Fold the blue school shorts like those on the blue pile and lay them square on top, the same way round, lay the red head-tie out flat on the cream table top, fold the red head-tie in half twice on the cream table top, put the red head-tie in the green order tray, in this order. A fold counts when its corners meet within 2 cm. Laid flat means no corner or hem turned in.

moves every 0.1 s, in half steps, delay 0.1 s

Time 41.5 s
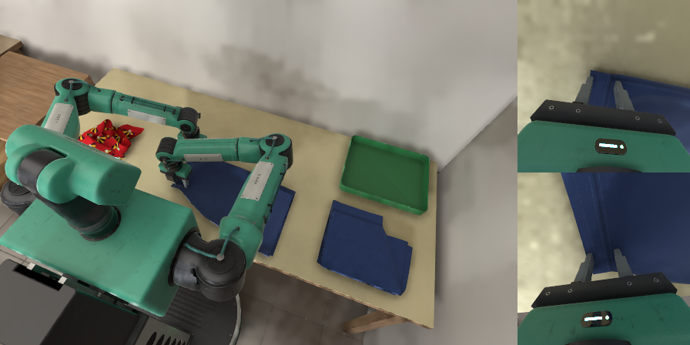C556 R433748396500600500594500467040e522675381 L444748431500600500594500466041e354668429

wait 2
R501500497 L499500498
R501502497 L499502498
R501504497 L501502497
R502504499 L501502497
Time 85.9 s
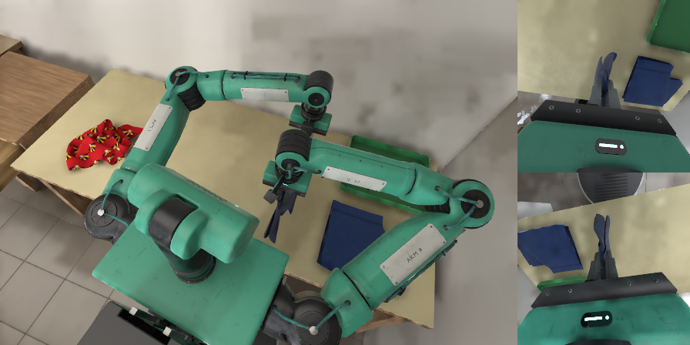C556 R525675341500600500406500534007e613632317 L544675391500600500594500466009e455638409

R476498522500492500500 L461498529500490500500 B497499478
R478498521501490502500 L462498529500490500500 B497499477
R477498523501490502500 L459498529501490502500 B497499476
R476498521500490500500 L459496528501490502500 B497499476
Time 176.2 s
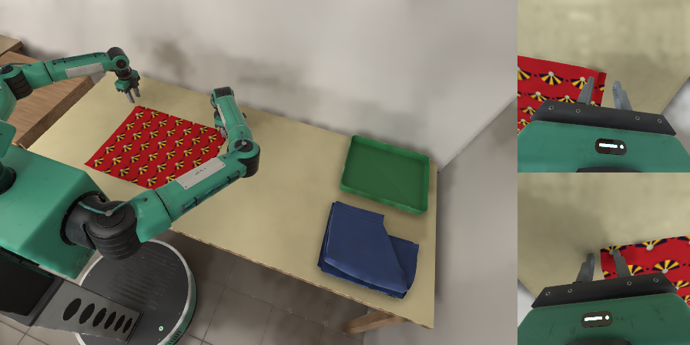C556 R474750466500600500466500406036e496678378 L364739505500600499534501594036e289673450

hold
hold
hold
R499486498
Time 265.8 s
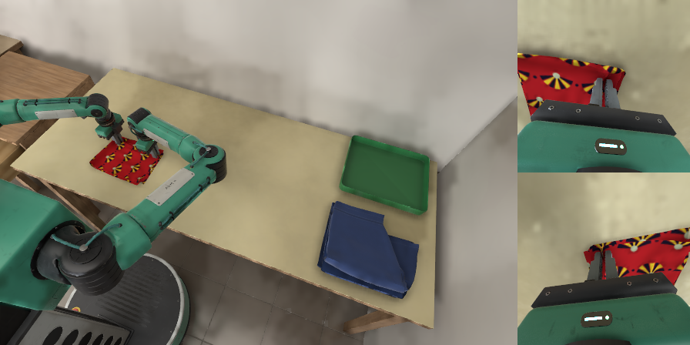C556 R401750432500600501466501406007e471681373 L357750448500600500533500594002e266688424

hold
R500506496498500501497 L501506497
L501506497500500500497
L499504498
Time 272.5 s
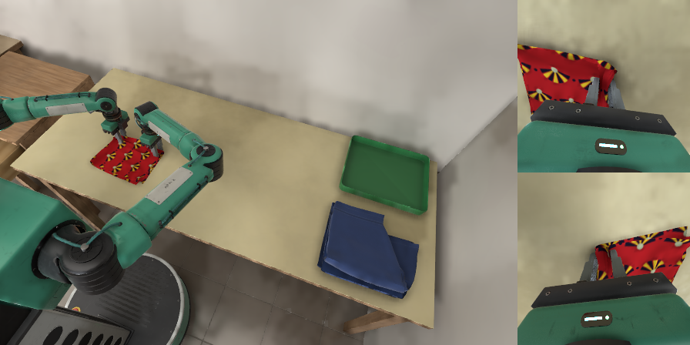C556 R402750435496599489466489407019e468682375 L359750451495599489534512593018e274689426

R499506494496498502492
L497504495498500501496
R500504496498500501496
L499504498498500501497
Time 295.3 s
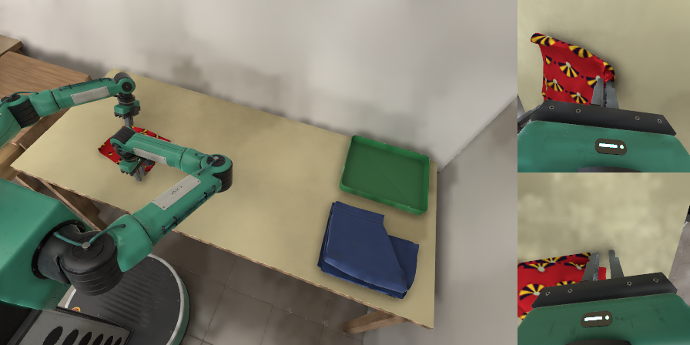C556 R391750403497600492466492406020e475686368 L364748465487593465531537587003e295688430

R487500491
R487500491
R490500493
R496500495
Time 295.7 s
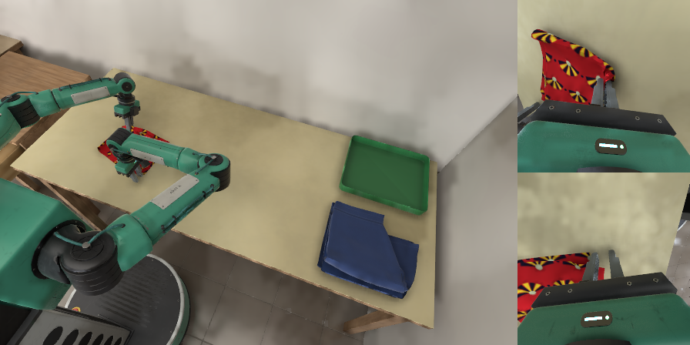C556 R388750402497600492466492406020e474687369 L364748465487593465531537587003e295688430

hold
hold
hold
R499486498502494499525
R498472496502488499500
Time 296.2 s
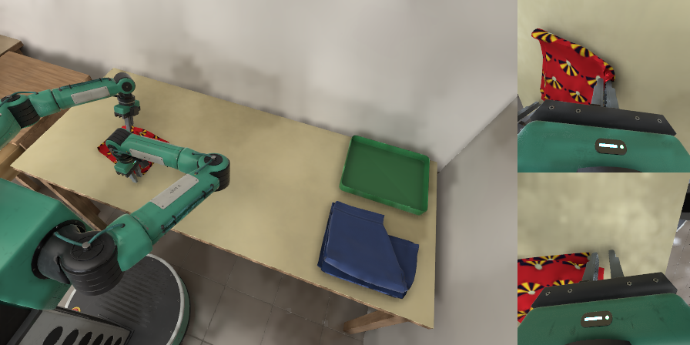C556 R387750402497600492466492406020e473687370 L364748465487593465531537587003e295688430

R497464497504482500500
R496468500504476500500
R492474502504470500500
R489480505504466500500
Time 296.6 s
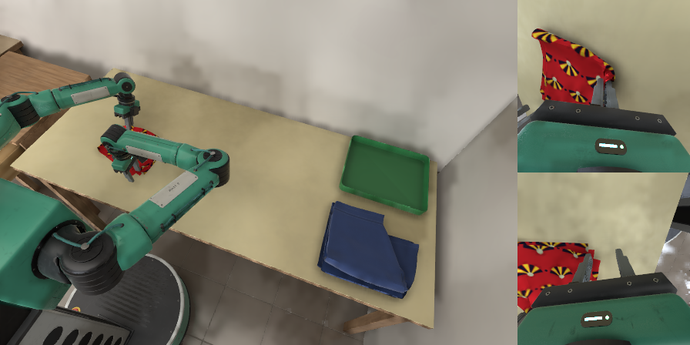C556 R387744402498600495479495402045e473683371 L364748465487593465531537587003e295688430

R485484507502464499500
R484486508502466499500
R481488507504466500500
R481490507504466500500
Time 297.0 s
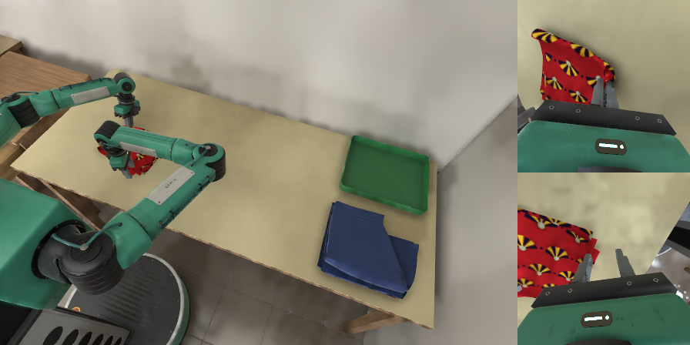C556 R383740404500600497508497400045e470680374 L364748465487593465531537587003e295688430

R480494509503464501500
R480496509503464501500
R482498508503466501500
R483498506502466499500
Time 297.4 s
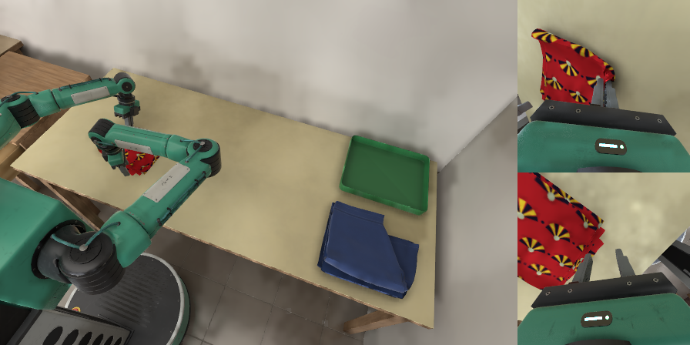C556 R379739406500600500535499406045e466678377 L364748465487593465531537587003e295688430

R485498505500466500500
R485498507500466500500
R484498508500466500500
R483500506501464502500
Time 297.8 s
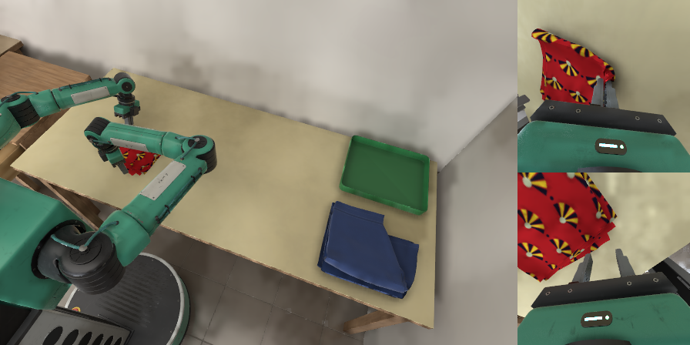C556 R376739407501600500555499416045e462677379 L364748465487593465531537587003e295688430

R485502505501464502500
R485502505500466500500
R485500507500470500500
R489502505500474500500
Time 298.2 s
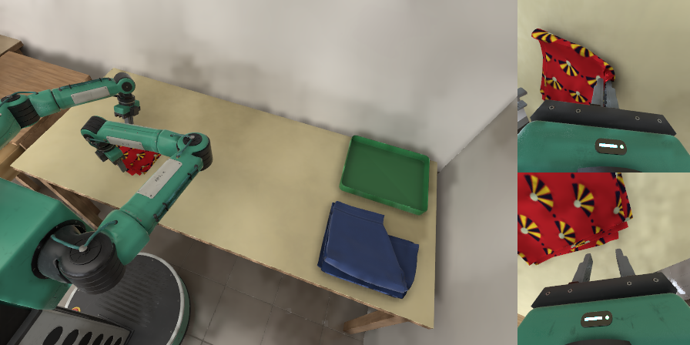C556 R372740409500600500575500434045e459676381 L364748465487593465531537587003e295688430

R492502502500480500500
R494500501500486500500
hold
hold
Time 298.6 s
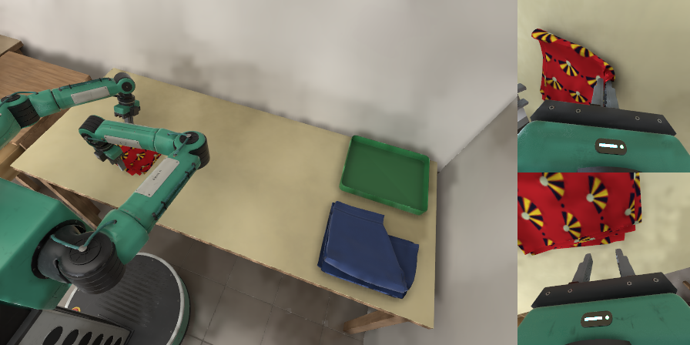C556 R370740411501600500585499447045e456676382 L364748465487593465531537587003e295688430

hold
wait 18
R504504498503504501490
R506510499503508501500
R511516499502514504500
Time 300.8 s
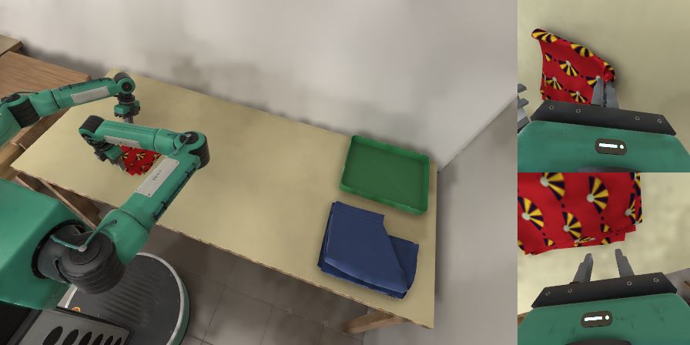C556 R370740411500600500585500447043e457676382 L364748465487593465531537587003e295688430

R512520501502520504500
R509522500501518502500
R503522501503512501500
R502520499
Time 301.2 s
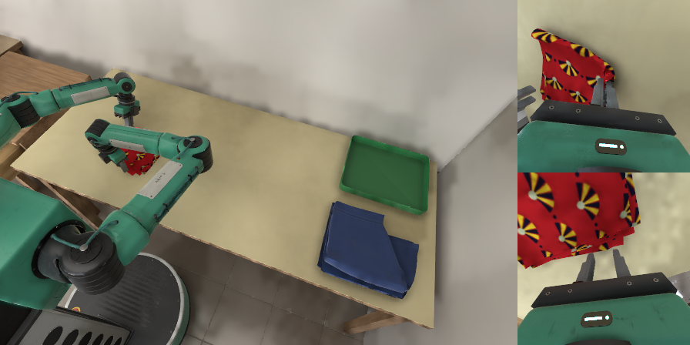C556 R372745411499600501577502436035e459679380 L364748465487593465531537587003e295688430

R502518499500502500500
R502514499500502500500
R501508497
R501502497
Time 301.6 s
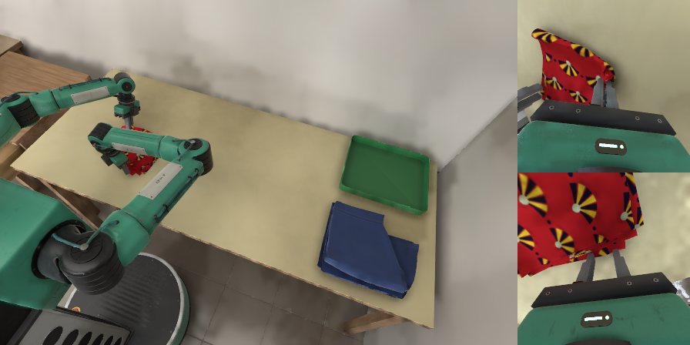C556 R372749411498600502575502434035e459682380 L364748465487593465531537587003e295688430

hold
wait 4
R499502498
R499504498
R501504497
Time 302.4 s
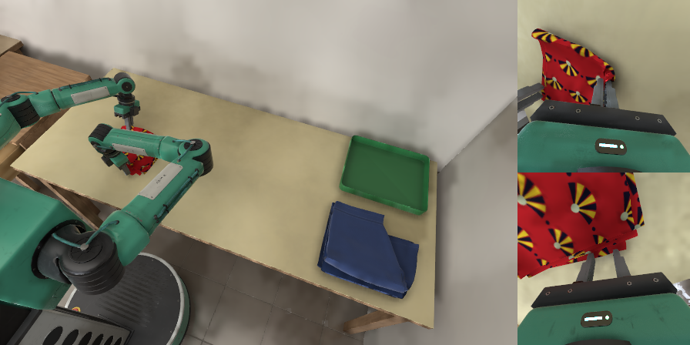C556 R372750411498600502575503434035e459682380 L364748465487593465531537587003e295688430

R501506497
hold
R501504497
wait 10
R501494497
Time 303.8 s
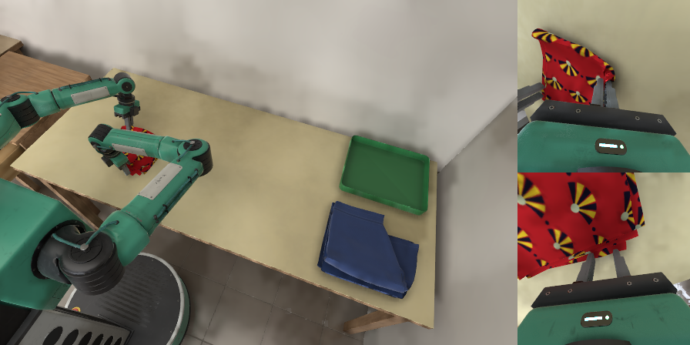C556 R372750411499600502575502434035e458682380 L364748465487593465531537587003e295688430

R502492499
R502492504
R503496507
R502500504
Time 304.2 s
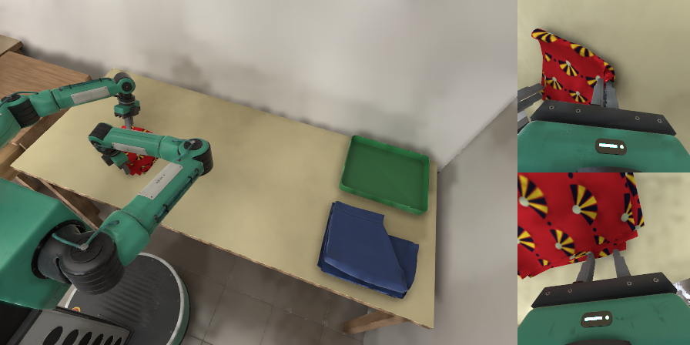C556 R372749412498600502575502434035e459682380 L364748465487593465531537587003e295688430

R502506499
R501506497
R501504497
R501504497
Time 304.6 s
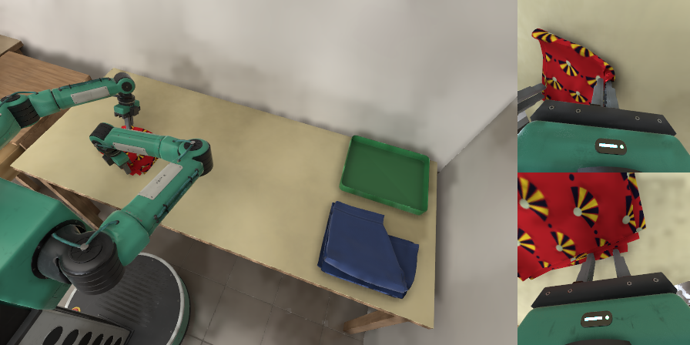C556 R372750413498600502575503434035e459682380 L364748465487593465531537587003e295688430

hold
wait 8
R501504497500498500516
R501504497500494500500
R501504497501492502500
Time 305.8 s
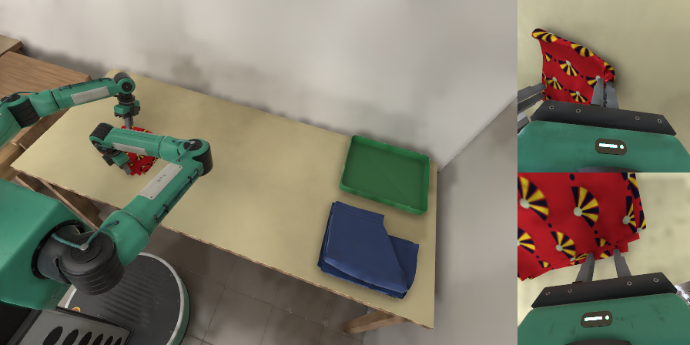C556 R372750413499600502576502435047e459682380 L364748465487593465531537587003e295688430

R501504497501492502500
R501504497500492500500
hold
R502504499
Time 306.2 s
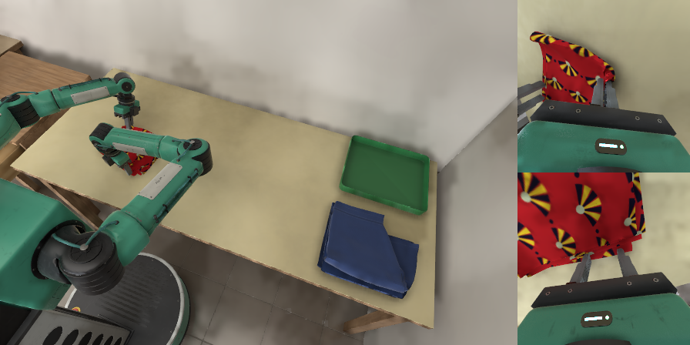C556 R372750413499600502579502439051e458682380 L364748465487593465531537587003e295688430

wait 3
R502504499500500500500
hold
hold
R501504497
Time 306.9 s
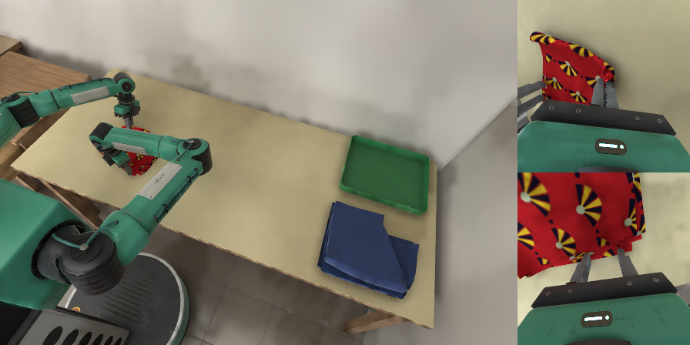C556 R372750413499600501579501439051e458681380 L364748465487593465531537587003e295688430

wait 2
R501504497500498500520
R501506497500492500500
R500504496501488502500
R501504493501488502500
R502506495500492500500
